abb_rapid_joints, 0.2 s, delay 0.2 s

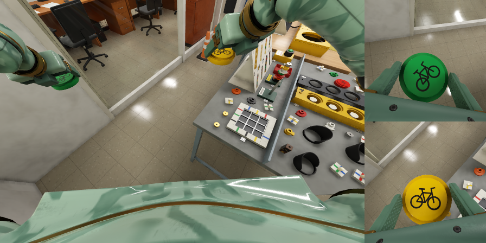R joints 89 43 -61 126 105 -117 -79, 470 -144 396, 63 15 -76, 24 -97 0, 82. L joints 72 72 -59 125 88 -112 -71, 479 385 318, 58 28 -77, 43 -90 0, 81. Torso joints 426. Base. Camera 108 -3 589, 53 -3 -85, -6 -100 0
T_ROB_R: MoveAbsJ [88.8,43.3,-61.5,126.4,104.5,-117.5,-78.8], vmax, fine, tool0;
T_ROB_R: g_MoveTo 82.0;
T_ROB_L: MoveAbsJ [71.7,71.5,-58.7,125.1,88.2,-111.8,-71.1], vmax, fine, tool0;
T_ROB_L: g_MoveTo 81.5;
Set_torso [426.3];
Set_base [0.0,0.0,0.0];

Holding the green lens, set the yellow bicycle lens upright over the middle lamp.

T_ROB_R: MoveAbsJ [88.7,43.4,-61.4,126.4,104.4,-117.4,-79.0], vmax, fine, tool0;
T_ROB_R: g_MoveTo 72.1;
T_ROB_L: MoveAbsJ [71.8,71.4,-58.8,125.1,88.2,-111.9,-71.0], vmax, fine, tool0;
T_ROB_L: g_MoveTo 71.6;
Set_base [-59.4,-74.3,3.4];
